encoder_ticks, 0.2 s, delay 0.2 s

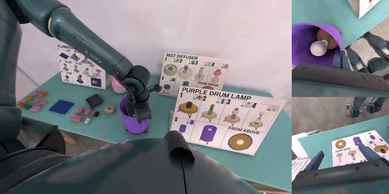R joints 43 94 -13 129 -68 111 -139, 273 -370 355, 0 0 -100, 0 100 0, 110. L joints 123 25 -126 132 -79 56 42, 302 94 196, 0 1 -100, -79 -61 0, 3. Torso joints 428. Base. Head 14 49. Camera 105 19 574, 64 16 -75, 25 -97 0
2540,3121,1895,3515,1278,3307,466,110,3443,2330,612,3544,1149,2689,2520,3,428,0,0,2048,2210,2602

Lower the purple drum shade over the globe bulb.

2540,3120,1896,3515,1278,3308,466,110,3441,2329,610,3545,1144,2686,2523,24,428,0,0,2048,2210,2602
